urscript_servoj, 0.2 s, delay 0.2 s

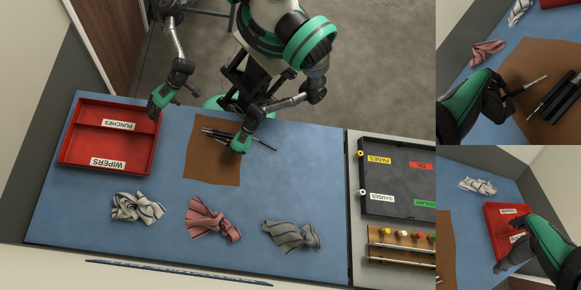R joints 70 19 -68 95 -145 89 -115, 537 12 1030, 0 0 -100, 100 0 0, 96, tips 15 -12 123, 21 106 124, 4 106 125, -13 107 122, -28 104 102. L joints -19 13 -1 132 -6 -77 30, 368 265 864, 1 1 -100, -93 -37 -1, 2, tips 18 -34 106, 19 -57 108, 7 -44 64, -10 -42 57, -22 -41 52. Torso joints 330. Base. Camera 769 518 2083, -27 -24 -93, -78 62 7
servoj([1.2236, 0.3368, -1.1951, 1.6565, -2.5287, 1.5616, -2.0149]) # right
rq_move(0) # right
set_thumb([0.015, -0.012, 0.123]) # right
set_index([0.021, 0.106, 0.124]) # right
set_middle([0.004, 0.106, 0.125]) # right
set_ring([-0.013, 0.107, 0.122]) # right
set_little([-0.028, 0.104, 0.102]) # right
servoj([-0.3252, 0.2284, -0.0117, 2.2999, -0.1117, -1.3395, 0.5258]) # left
rq_move(251) # left
set_thumb([0.018, -0.034, 0.106]) # left
set_index([0.019, -0.057, 0.108]) # left
set_middle([0.007, -0.044, 0.064]) # left
set_ring([-0.010, -0.042, 0.057]) # left
set_little([-0.022, -0.041, 0.052]) # left
set_torso([0.330])
set_base([0.000, 0.000, 0.0000])

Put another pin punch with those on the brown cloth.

servoj([1.2226, 0.3359, -1.1959, 1.6547, -2.5293, 1.5601, -2.0148]) # right
servoj([-0.2123, 0.2132, -0.3182, 2.2417, -0.4069, -1.5334, 0.9037]) # left
rq_move(254) # left
set_thumb([0.018, -0.037, 0.105]) # left
set_index([0.019, -0.052, 0.106]) # left
set_ring([-0.011, -0.043, 0.057]) # left
set_little([-0.021, -0.041, 0.052]) # left
set_base([0.000, 0.000, -0.0001])
